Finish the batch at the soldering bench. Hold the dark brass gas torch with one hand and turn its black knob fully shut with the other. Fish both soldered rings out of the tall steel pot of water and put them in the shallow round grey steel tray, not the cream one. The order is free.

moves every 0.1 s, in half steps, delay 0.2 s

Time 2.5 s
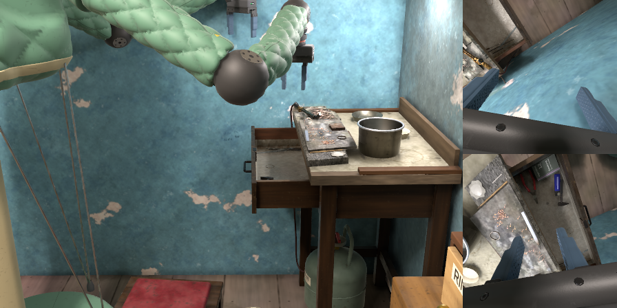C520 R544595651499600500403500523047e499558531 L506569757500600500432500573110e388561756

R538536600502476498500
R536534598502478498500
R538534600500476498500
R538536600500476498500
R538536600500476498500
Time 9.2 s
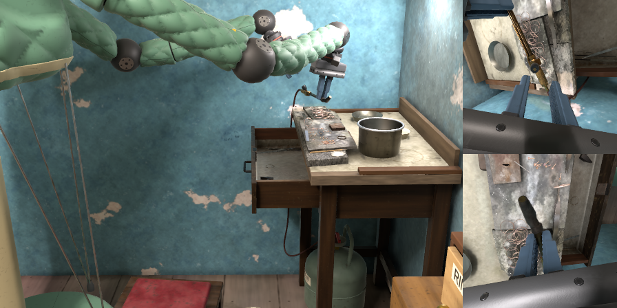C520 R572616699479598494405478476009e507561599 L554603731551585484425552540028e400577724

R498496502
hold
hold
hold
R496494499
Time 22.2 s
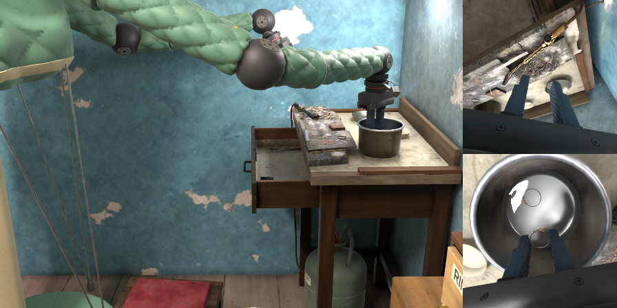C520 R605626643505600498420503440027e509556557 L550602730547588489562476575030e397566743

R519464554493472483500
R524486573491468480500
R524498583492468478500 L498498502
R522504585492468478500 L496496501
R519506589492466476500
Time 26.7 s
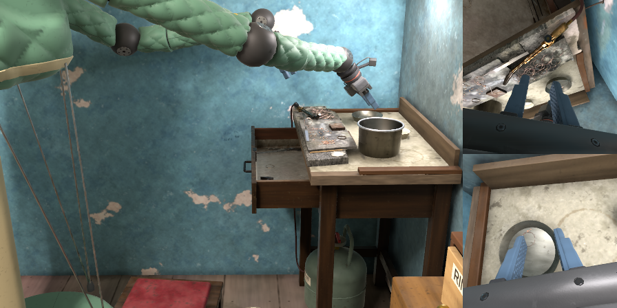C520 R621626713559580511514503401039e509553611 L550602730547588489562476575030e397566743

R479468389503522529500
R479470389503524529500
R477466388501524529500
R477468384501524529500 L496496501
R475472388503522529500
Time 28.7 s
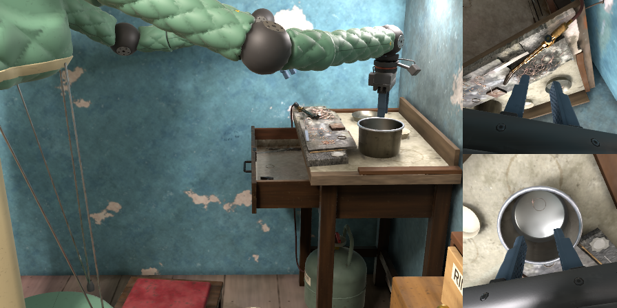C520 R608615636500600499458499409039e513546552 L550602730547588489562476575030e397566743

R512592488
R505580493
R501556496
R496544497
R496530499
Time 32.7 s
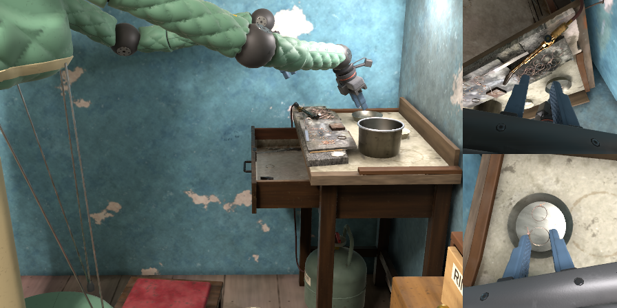C520 R613630720546587517535500406027e509554612 L550602730547588489562476575030e397566743

R496500499
R496514501
R496530501
R494534501
R494528497
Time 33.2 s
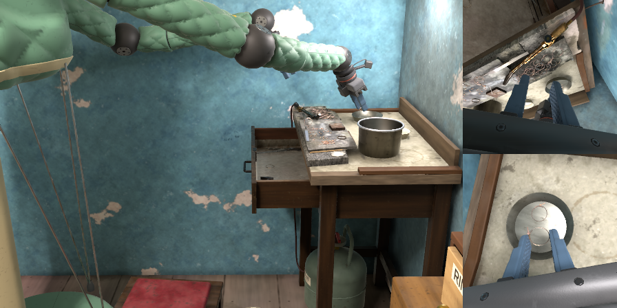C520 R613632720546587518535500406027e508554613 L550602730547588489562476575030e397566743

R494520499 L496496499
R496516499500500500510
R496506499500500500509
R496500497
R496496497
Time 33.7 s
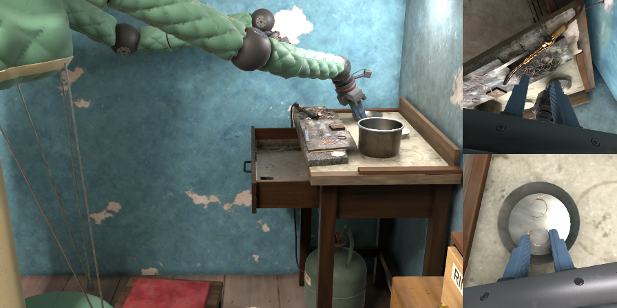C520 R613640720546587518535500406033e506557617 L550602730547588489562476575030e397566743

L498496500
hold
hold
hold
R494468497
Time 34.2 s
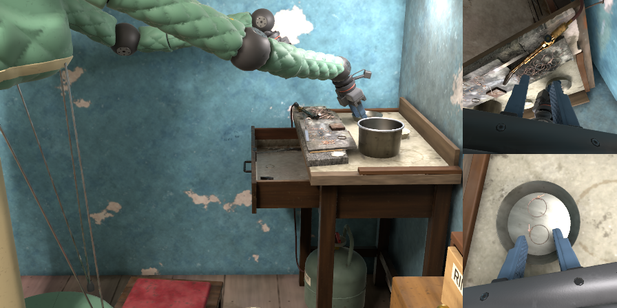C520 R613640720546587518535500406036e506557617 L550602730547588489562476575030e397566742

R491440494500502498524
R476416484e520480467
R457414476500500500500
R454422472
R457438476
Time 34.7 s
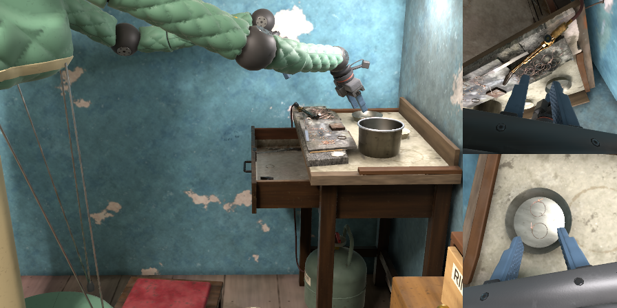C520 R610629718548586517534500406059e509555609 L550602730547588489562476575030e397566742

R474464487
hold
L498496502
hold
R496494499
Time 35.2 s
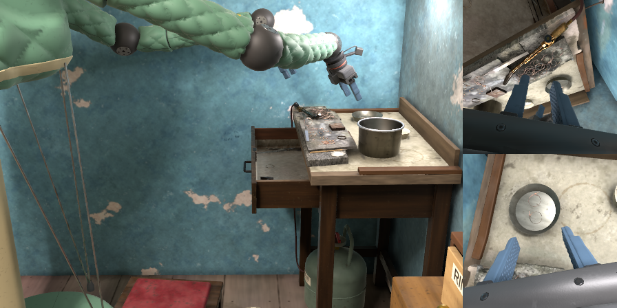C520 R603619714547587517535500406060e512553596 L550602730547588489562476575030e397566742

hold
R494494499
R494494499 L496496499
hold
hold
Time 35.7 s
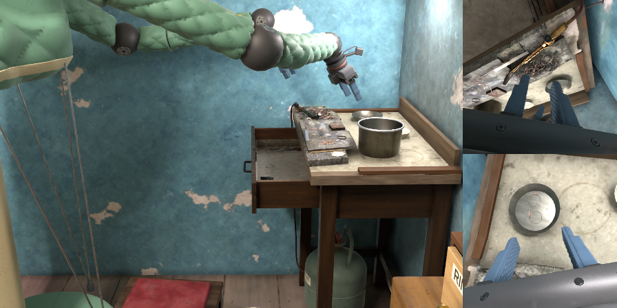C520 R603619714547587517535500406060e512553595 L550602730547588489562476575030e397566743

hold
hold
hold
hold
hold
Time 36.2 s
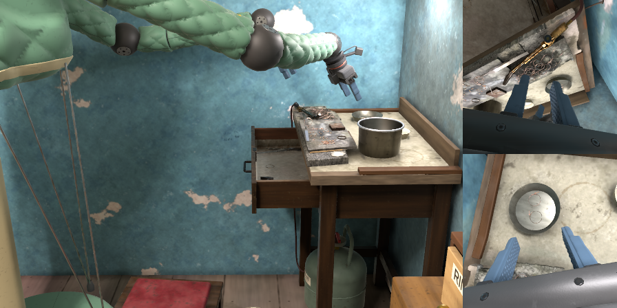C520 R603619714547587517535500406060e512553595 L550602730547588489562476575030e397566743

hold
hold
hold
hold
hold
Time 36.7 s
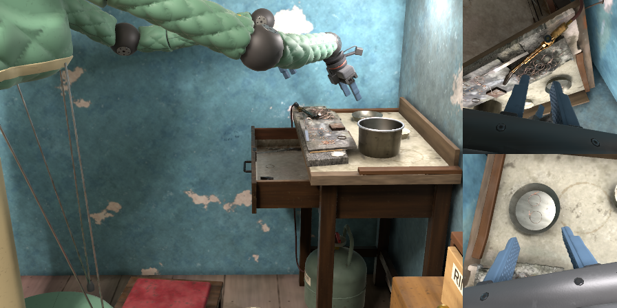C520 R603619714547587517535500406060e512553595 L550602730547588489562476575030e397566743

hold
hold
hold
hold
hold
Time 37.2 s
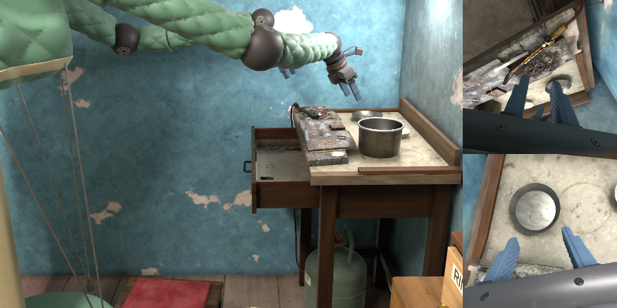C520 R603619714547587517535500406060e512553595 L550602730547588489562476575030e397566743

done
